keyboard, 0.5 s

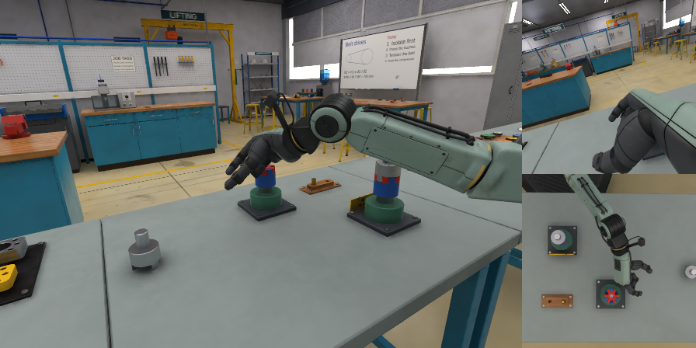R -74 202 611, -76 65 -7, -9 0 100, 47, tips 19 11 149, 20 101 150, 8 52 90, -13 48 80. Camera 336, -1 31 95, 100 4 0

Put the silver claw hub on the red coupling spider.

> a62 f41 s83 q5 j4
